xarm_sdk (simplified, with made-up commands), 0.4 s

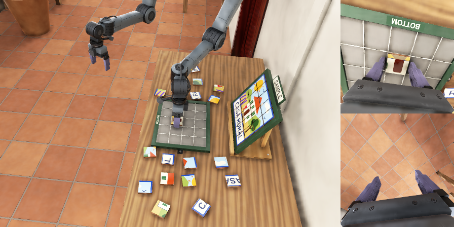R 540 -293 945, 0 0 -100, 0 100 0, 94. L 567 245 869, 0 0 -100, -86 -50 0, 65. Base. Camera 1393 754 1873, -59 -39 -71, -58 81 3
right.set_servo_cartesian([539.7, -293.1, 945.1, -180.0, 0.0, -180.0])
right.set_gripper_position(850)
left.set_servo_cartesian([567.2, 245.3, 868.6, -179.9, -0.3, -59.9])
left.set_gripper_position(588)
base.move(0.0, 0.0, 0.0)

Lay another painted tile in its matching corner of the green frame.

right.set_servo_cartesian([539.5, -293.2, 945.2, -180.0, 0.0, -180.0])
left.set_servo_cartesian([566.4, 244.7, 879.1, -179.9, -0.5, -60.1])
left.set_gripper_position(606)
base.move(-0.3, 0.0, 0.0)
